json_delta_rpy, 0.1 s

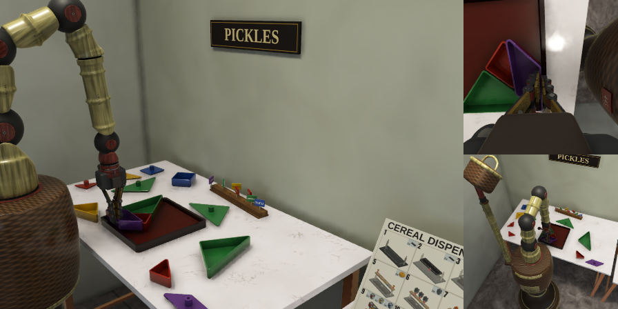R 334 -96 63, 1 0 -100, -96 29 -1, 3. Base. Camera -626 -1242 757, 79 53 -31, 56 -83 -1

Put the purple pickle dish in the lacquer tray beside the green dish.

{"arm": {"position": {"x": 0.0, "y": -0.1, "z": -2.7}, "grip": 0.00}}
